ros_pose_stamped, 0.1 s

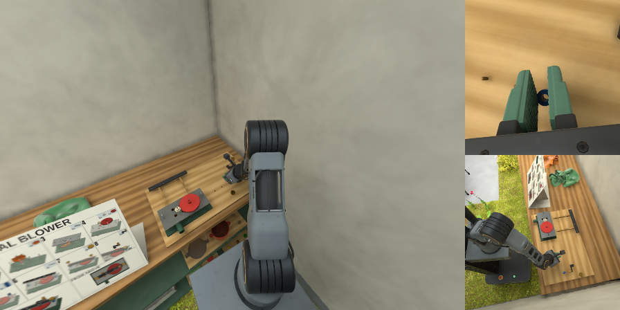R 504 -122 72, 59 31 -75, 46 -89 0, 14. Base. Camera 12 125 737, 64 -37 -67, -50 -87 0
pose: {position: {x: 0.5040, y: -0.1222, z: 0.0716}, orientation: {x: -0.908, y: -0.224, z: -0.345, w: 0.084}}
gripper: {position: 0.0139}
base: {forward: 0.0000, left: 0.0000, turn_left: 0.000}

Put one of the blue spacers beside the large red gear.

pose: {position: {x: 0.4991, y: -0.1012, z: 0.1096}, orientation: {x: -0.905, y: -0.239, z: -0.341, w: 0.092}}
gripper: {position: 0.0000}
